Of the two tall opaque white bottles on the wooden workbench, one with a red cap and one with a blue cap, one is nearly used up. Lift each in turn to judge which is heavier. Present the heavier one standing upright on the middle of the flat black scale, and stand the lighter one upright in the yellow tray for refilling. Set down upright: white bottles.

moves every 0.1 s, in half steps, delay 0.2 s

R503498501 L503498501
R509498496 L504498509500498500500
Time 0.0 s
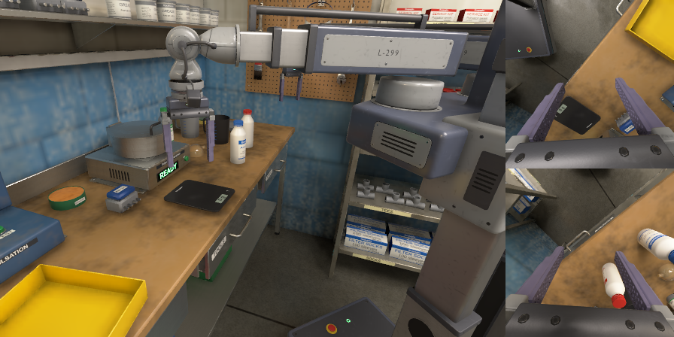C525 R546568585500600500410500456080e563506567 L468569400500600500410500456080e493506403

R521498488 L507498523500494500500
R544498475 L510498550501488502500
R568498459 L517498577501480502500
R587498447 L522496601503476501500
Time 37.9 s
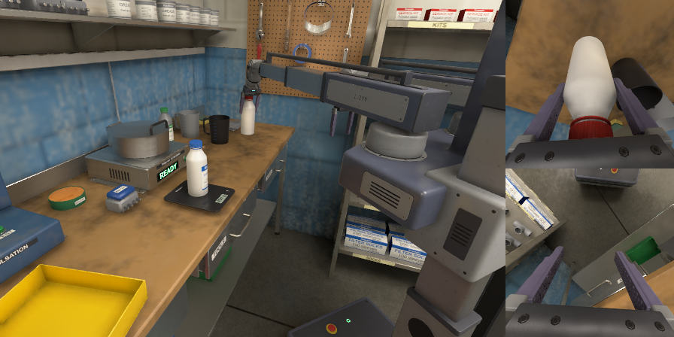C525 R600597551500600500410500457080e614534530 L497594621488595528409500459071e515534581

L495496448500494500500
L492496411500490500500
L490496390500488500500
L488498374498488501500
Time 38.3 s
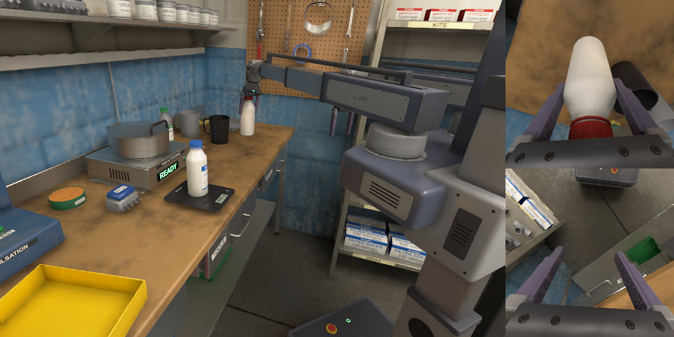C525 R600597551500600500410500456080e614534530 L497594618487595528409500458071e516534576

L488498374498486501500
L489498376500486500500
L489498376500486500500
L489498378500486500500
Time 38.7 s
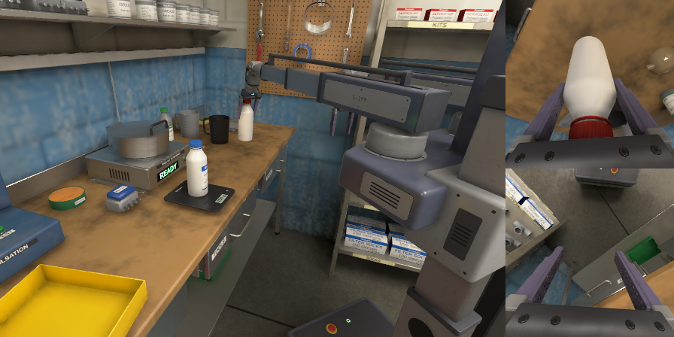C525 R600597551500600500410500457080e614534530 L494594593485595526413500450071e516534555

L489498378498484501500
L491498375498484501500
L494498378500486500500
L493498376500484500500
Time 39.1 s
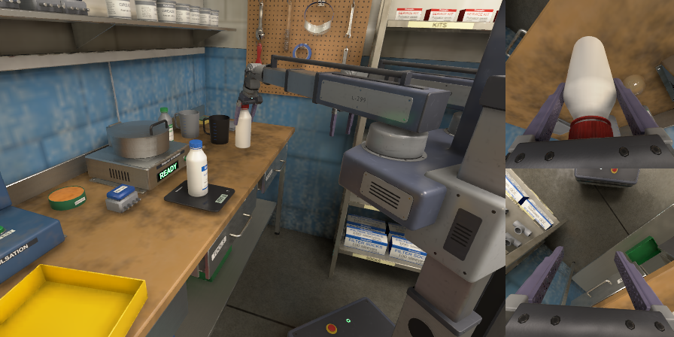C525 R600597551500600500410500457080e614534530 L492594571482595525418500442071e517534532

L491498377500484500500
L491498377500484500500
L491498377500482500500
L489498376498482501500
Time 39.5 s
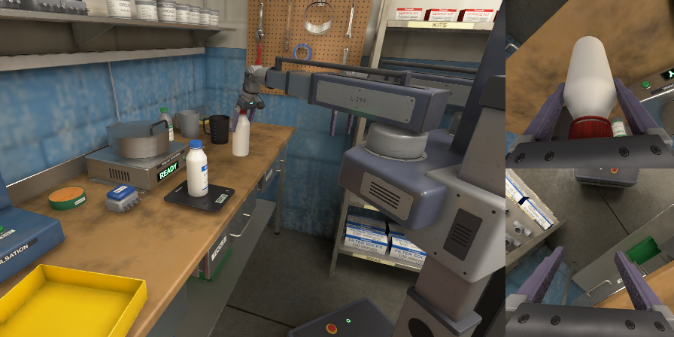C525 R600597551500600500410500456080e614534530 L490594543479595523426500433071e519534509

L488498378498482501500
L486498379498482501500
L483498378500480500500
L479498379500480500500
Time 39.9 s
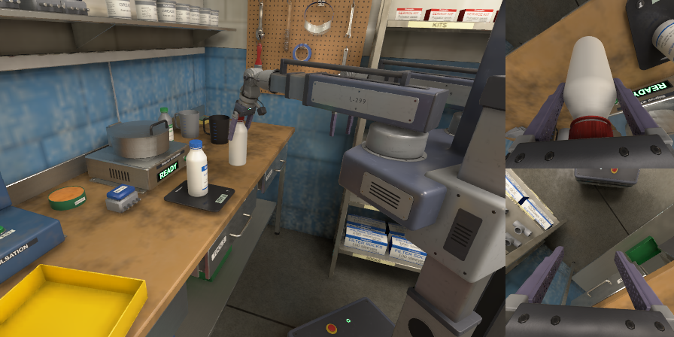C525 R600597551500600500410500456080e614534530 L488594518477595520435500424071e520534488

L478498380498480501500
L473498380498480501500
L471498378498478501500
L466498383500478500500
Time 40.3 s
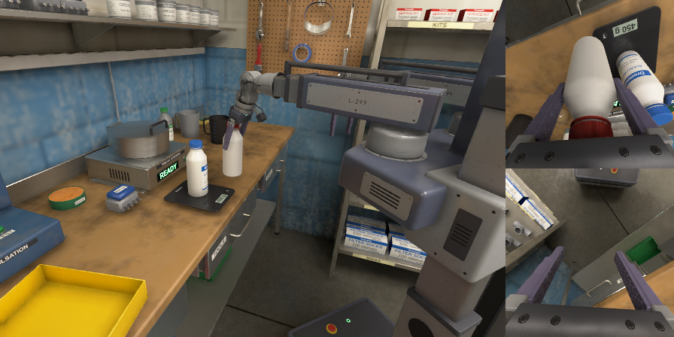C525 R600597551500600500410500456080e614534530 L485594497475595518444501417071e520534468

L461498382498478501500
L457498384498478501500
L454498387498478501500
L448498387498478501500
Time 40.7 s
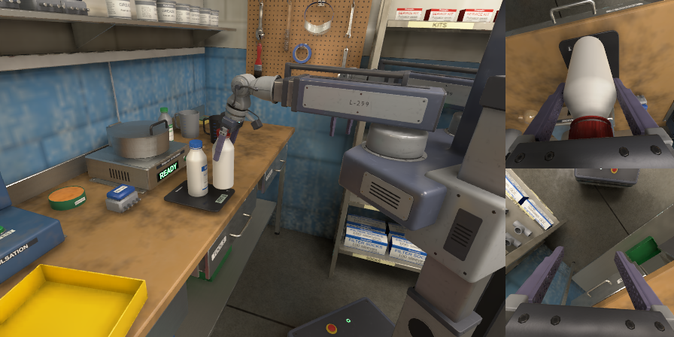C525 R600597551500600500410500456080e614534530 L477594469472595513459500409071e517534450

L445498390500478500500
L441498392500478500500
L439498393498478501500
L438498393498480501500
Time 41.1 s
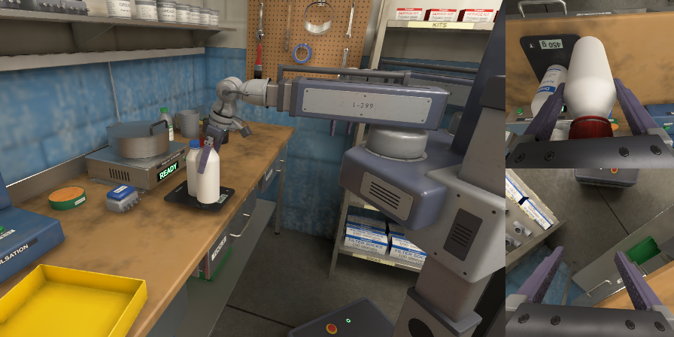C525 R600597551500600500410500456080e614534530 L467594446471595509473500404071e510534435

L436498396498480501500
L435498397498480501500
L433498399498480501500
L433496397498480501500
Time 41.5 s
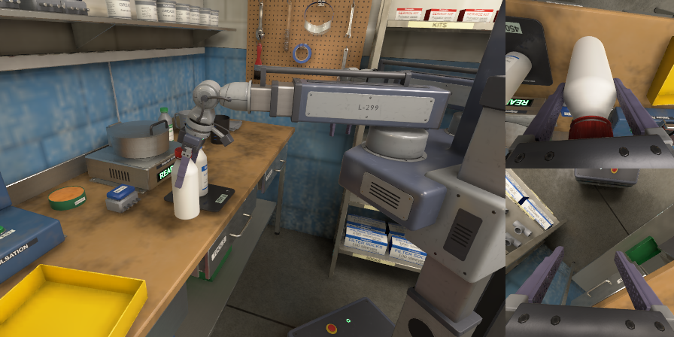C525 R600597551500600500410500456080e614534530 L454594424470595504488500401071e498534421

L433496397500480500500
L433496399500480500500
L433496397500480500500
L433496397498480501500
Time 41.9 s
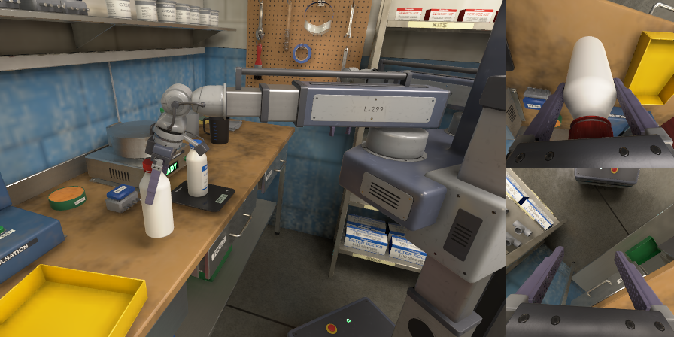C525 R599597551500600500410500456080e614534530 L442594406470595500500500400071e485534406

L435496398498480501500
L435496398498482501500
L436496396500482500500
L436496396500482500500
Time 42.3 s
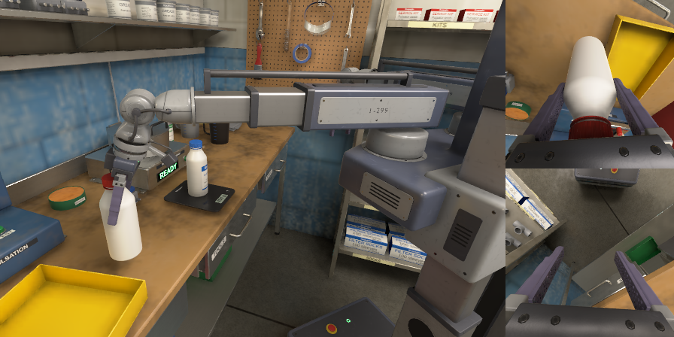C525 R599597551500600500410500456080e614534530 L428594385470595496514500401071e470534391

L440496399500482500500
L451496418498486501500
L465496443498490501500
L482496470498494501500
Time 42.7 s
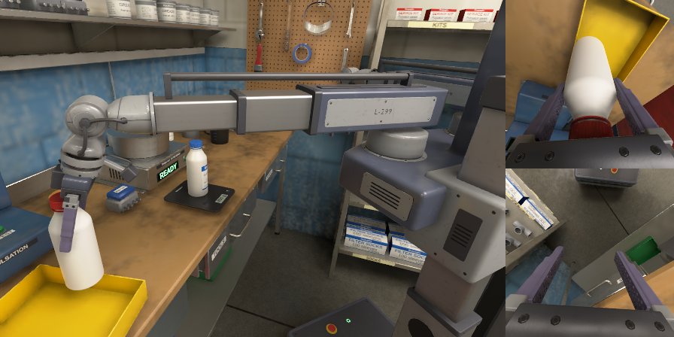C525 R599597551500600500410500456080e614534530 L414594361471595492528500404071e456534374

hold
hold
hold
hold
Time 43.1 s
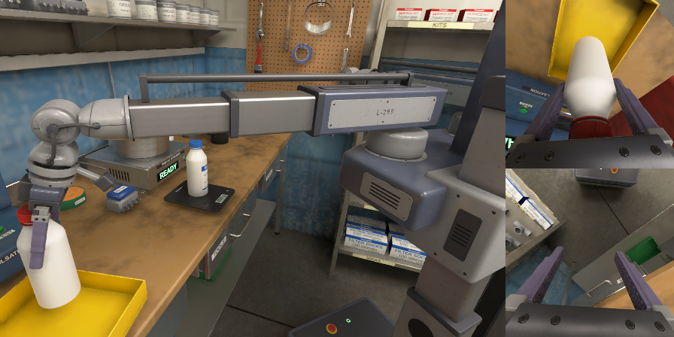C525 R599597551500600500410500457080e614534530 L408594353471595490532500405071e450534368

hold
L502496506
hold
hold
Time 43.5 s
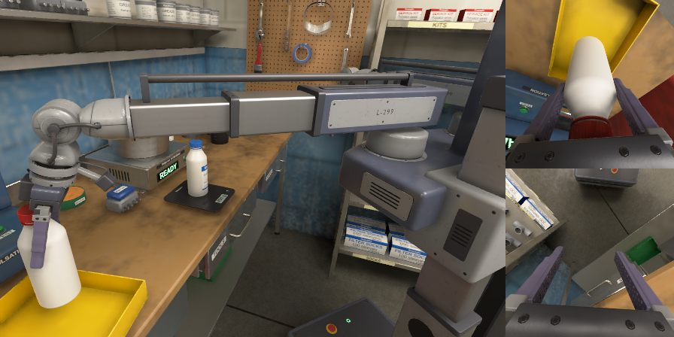C525 R599597551500600500410500456080e614534530 L409594353471595490533499405071e451534368

hold
hold
R503508501e500508500 L503504503e500508500
R503524501e500524500 L503520503e500524500
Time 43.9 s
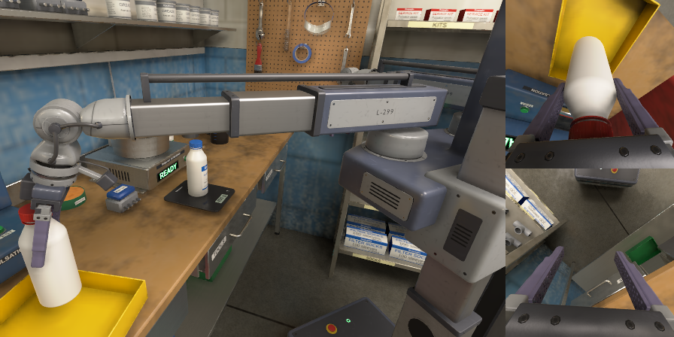C525 R599597551500600500410500456080e614534530 L409594353471595490532499405071e451534368

R503542501e500540500 L503538501e497540499
R501554502e500548500 L501552502e494548496
R501560502e500548500 L501558502e492548497
R501560502e500548500 L501556502e495548498
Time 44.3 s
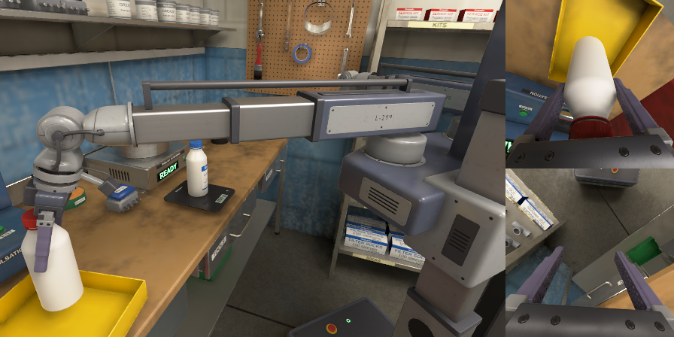C525 R600601551500600500410500456080e614538530 L409598354471595490532500405071e451538368

R503558501e500548500 L503552501e499548498
R503546501e500546500 L503542501e507546502
R503530501e500530500 L503524501e506530500
hold
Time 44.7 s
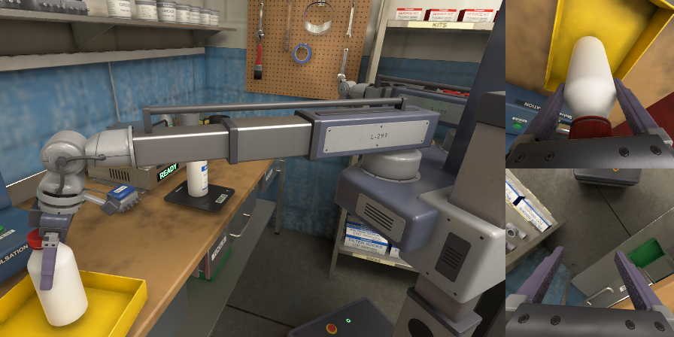C525 R599611551500600500410500457080e614548530 L409609353472596490532500405071e450548368

R501498502
hold
hold
L501498502502500499510
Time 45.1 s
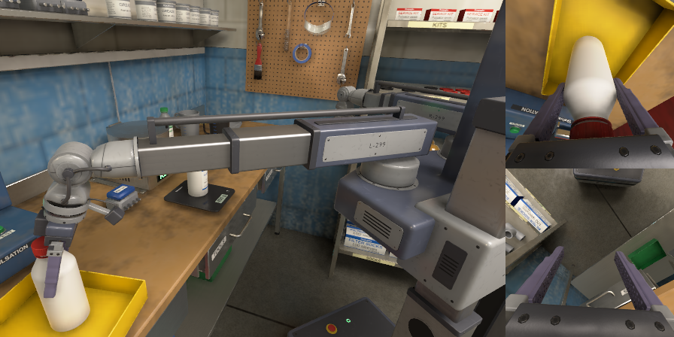C525 R600615551500600500410500456080e614552530 L409612353471595489532499405071e451552368

hold
hold
hold
hold
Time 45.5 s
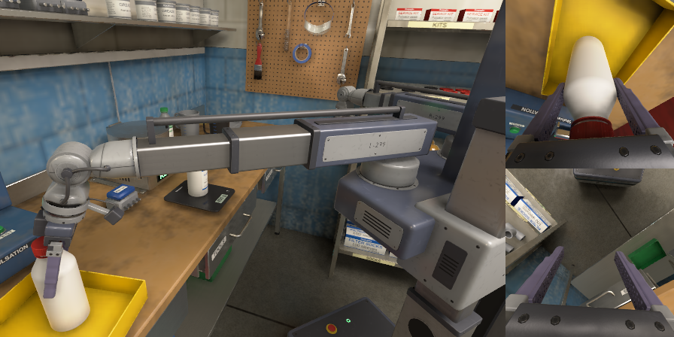C525 R600615551500600500410500457080e614552530 L409612353471595490533500405077e451552368

L512496504
L525496510
L545494517499500503500
L562492523498500505500
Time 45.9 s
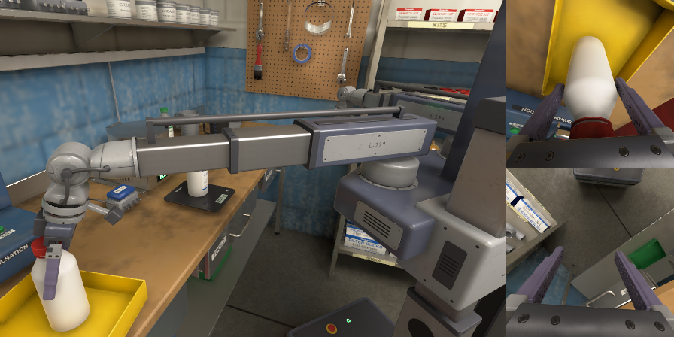C525 R599615551500600500410500457080e614552530 L409612354471595490533500405080e451552368

L577486528495500515500
L584476530492500524500
L582468529490500530500
L577464526490500530500
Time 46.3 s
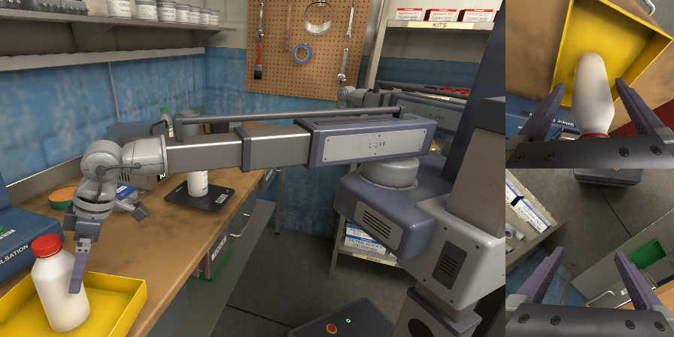C525 R599615551500600500410500456080e614552530 L418612357469594489533500405080e465552373

L559470520492500523500
L540480515495500515500
L520490507
hold
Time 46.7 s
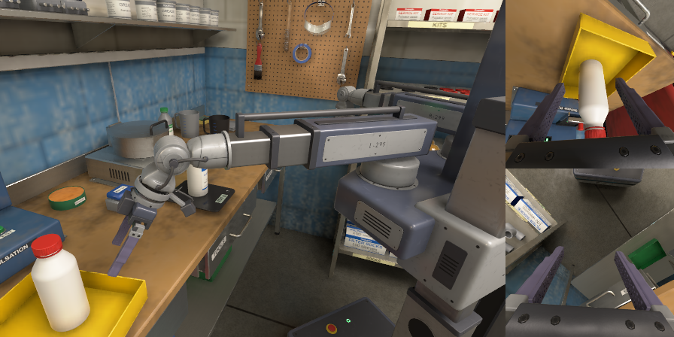C525 R600615551500600500410500456080e614552530 L436605363450585483532500405080e491552382

hold
hold
hold
hold
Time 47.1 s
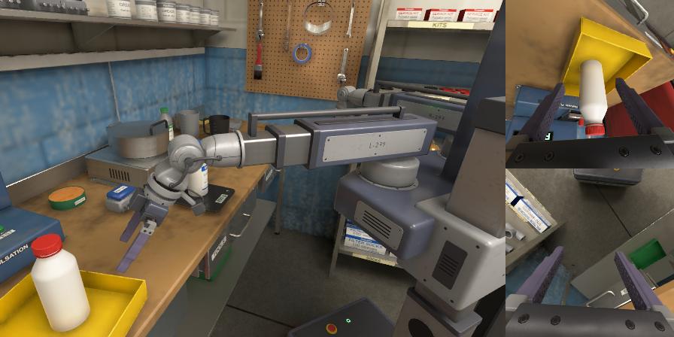C525 R600615551500600500410500456080e614552530 L438604363447583482532500405080e495552383

L501496502
hold
hold
hold
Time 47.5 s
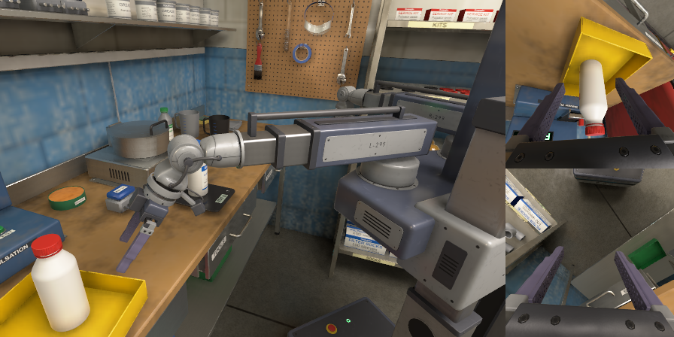C525 R600615551500600500410500456080e614552530 L438604363447583482532500405080e495552383

hold
hold
hold
hold
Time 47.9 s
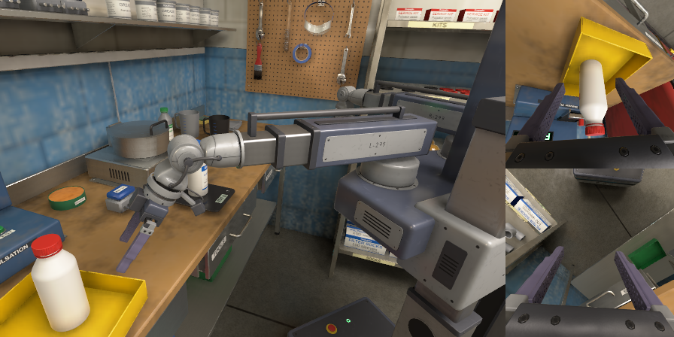C525 R600615551500600500410500456080e614552530 L438604363447583482532500405080e495552383

done
